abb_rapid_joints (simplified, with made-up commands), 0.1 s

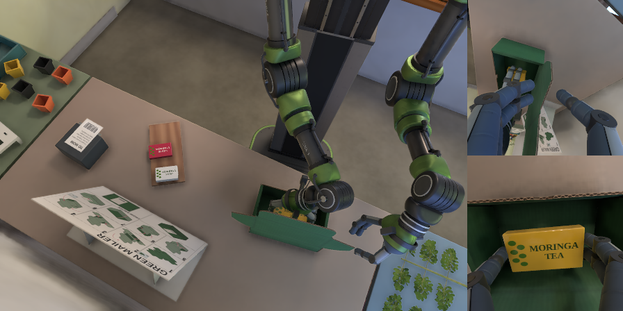R joints -37 22 62 -34 -107 -60, 493 16 939, -1 -1 -100, -5 100 -1, 104, tips 0 -61 146, 12 60 147, -12 60 147. L joints 7 2 108 18 -66 -164, 559 188 1080, 12 -45 -88, 97 24 0, 32, tips 0 25 146, 12 -24 146, -12 -24 146. Torso joints 826. Base. Camera 820 -75 1936, -42 -13 -90, -30 95 1
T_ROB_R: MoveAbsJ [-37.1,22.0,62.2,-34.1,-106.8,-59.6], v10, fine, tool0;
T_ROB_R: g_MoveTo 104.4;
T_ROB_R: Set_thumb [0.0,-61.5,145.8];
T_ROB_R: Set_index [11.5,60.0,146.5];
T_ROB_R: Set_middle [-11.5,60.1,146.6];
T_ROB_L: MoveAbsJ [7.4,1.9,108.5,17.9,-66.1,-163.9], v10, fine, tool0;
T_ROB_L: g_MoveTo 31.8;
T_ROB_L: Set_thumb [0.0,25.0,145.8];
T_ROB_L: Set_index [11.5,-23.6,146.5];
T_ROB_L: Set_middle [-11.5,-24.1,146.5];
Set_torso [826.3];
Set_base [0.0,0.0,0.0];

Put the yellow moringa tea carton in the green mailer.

T_ROB_R: MoveAbsJ [-36.9,26.3,46.4,-31.5,-97.8,-51.6], v800, fine, tool0;
T_ROB_R: g_MoveTo 89.6;
T_ROB_R: Set_thumb [0.0,-57.8,146.5];
T_ROB_R: Set_index [11.5,57.1,147.6];
T_ROB_R: Set_middle [-11.5,57.1,147.7];
T_ROB_L: MoveAbsJ [7.4,1.9,108.5,18.0,-66.1,-163.9], v10, fine, tool0;
T_ROB_L: g_MoveTo 31.7;
T_ROB_L: Set_thumb [0.0,25.2,145.9];
T_ROB_L: Set_index [11.5,-24.0,146.5];
T_ROB_L: Set_middle [-11.5,-23.5,146.7];
